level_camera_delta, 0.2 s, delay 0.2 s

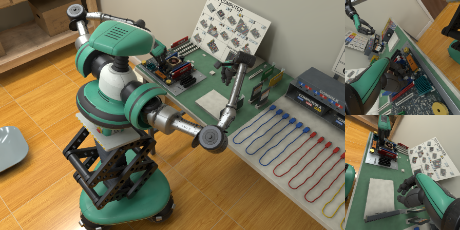R 234 943 1059, -1 100 -2, -19 2 98, 5, tips 15 37 125, 24 57 126, 6 57 126, -10 40 66, -22 39 59. L -72 1058 1340, 25 96 14, -64 5 77, 1, tips 15 -39 124, 24 -54 126, 6 -55 125, -10 -43 56, -22 -41 51. Base. Camera 1964, -1 74 67, 100 1 0

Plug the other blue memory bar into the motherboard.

R500500500500500500501t500499500m500500500r500500500l501500500 L501502501493500509499t502485494i498509496m500507496r500500500l501500501 B500500500
